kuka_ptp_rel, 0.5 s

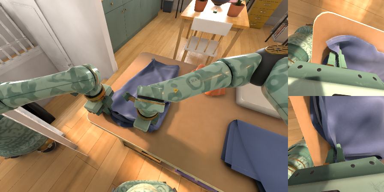R joints 99 15 -105 119 -135 89 13, 383 2 17, 12 9 -99, 92 -38 8, 7. L joints 79 46 -80 119 104 -103 -8, 441 158 16, 4 -10 -99, 92 -38 8, 6. Torso joints 237. Base. Head 0 53. Camera 184 0 463, 61 0 -79, 0 -100 0

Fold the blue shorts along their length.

R: PTP_REL {A1 0.04, A2 0.24, A3 0.03, A4 -0.27, A5 0.18, A6 -0.16, A7 -0.44}
R: GRIP(4.9)
L: PTP_REL {A1 0.12, A2 -0.23, A3 0.06, A4 -0.54, A5 0.22, A6 -0.04, A7 -0.30}
L: GRIP(4.3)
